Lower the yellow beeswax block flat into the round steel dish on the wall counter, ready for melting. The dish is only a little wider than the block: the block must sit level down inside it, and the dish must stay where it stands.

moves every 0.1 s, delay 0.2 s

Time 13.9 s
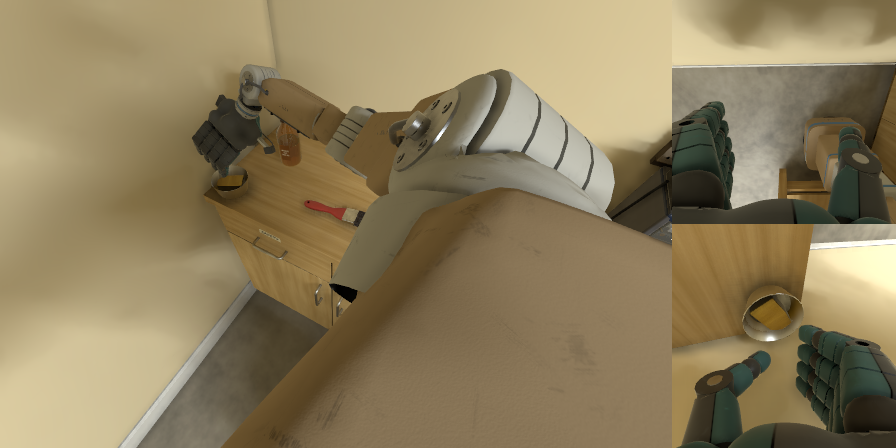C554 R420646418443582501456470415042t500465681i543533684m514533684r486533684l457533684e513586355 L315640199501600499548500588156t500597680i543407683m514407683r486407683l457407683e394582171

R519474499
R515482499
R508490499
R503495499
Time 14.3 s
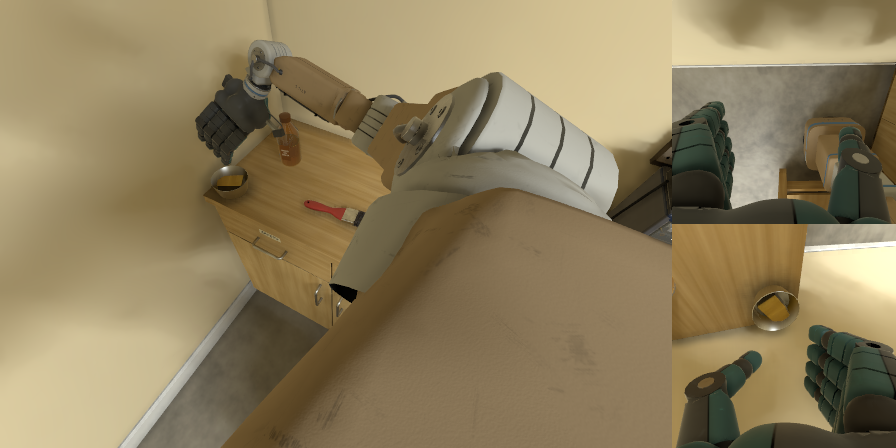C554 R428634418443582501456470415067t500453681i543545684m514545684r486545684l457545684e524583358 L315640199501600499548500588156t500597680i543407683m514407683r486407683l457407683e394582171

hold
hold
hold
hold
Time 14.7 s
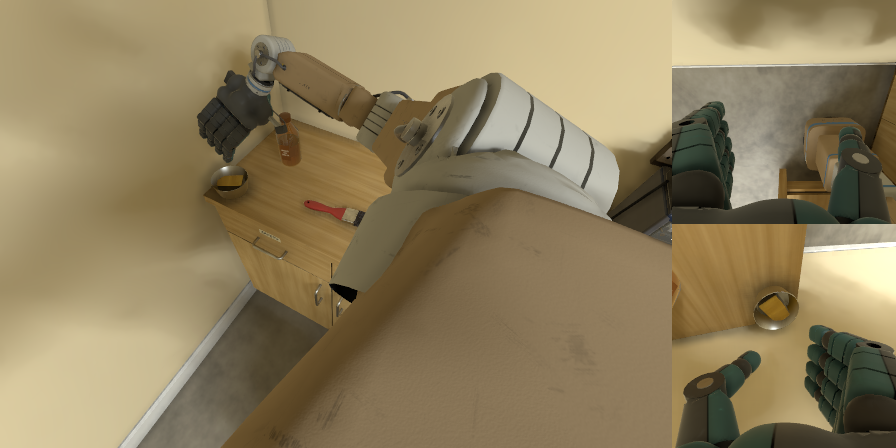C554 R429633418443582500456470416068t500452681i543545684m514545684r486545684l457545684e526582359 L315640199500600499548500588156t500597680i543407683m514407683r486407683l457407683e394582171

hold
hold
hold
hold
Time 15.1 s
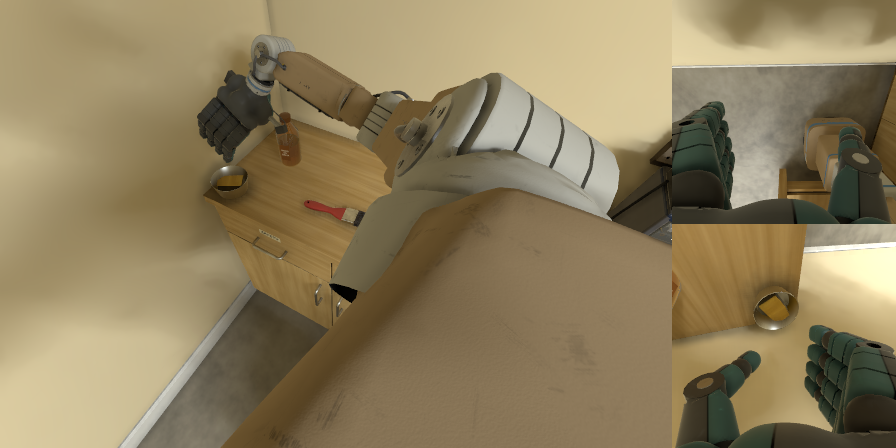C554 R429633418443582500456470415068t500452681i543545684m514545684r486545684l457545684e526582359 L315640199500600499548500588156t500597680i543407683m514407683r486407683l457407683e394582171

R501498498
hold
hold
hold
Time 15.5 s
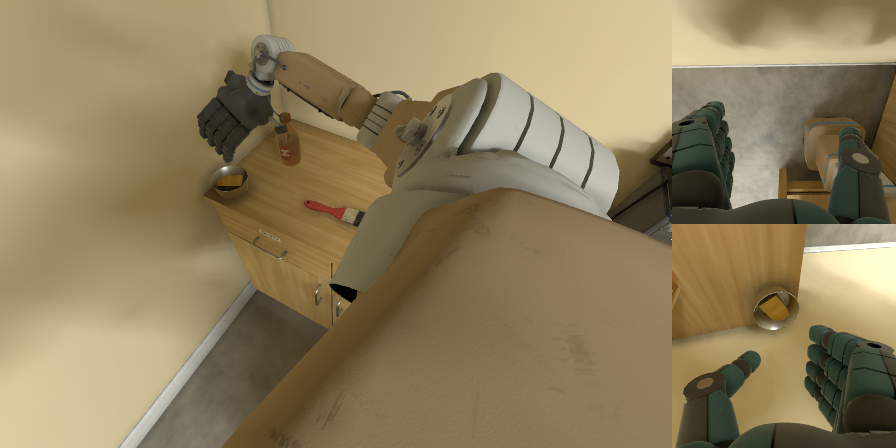C554 R429633418443582500456470415068t500452681i543545684m514545684r486545684l457545684e526582359 L315640199500600499548500588156t500597680i543407683m514407683r486407683l457407683e394582171

done
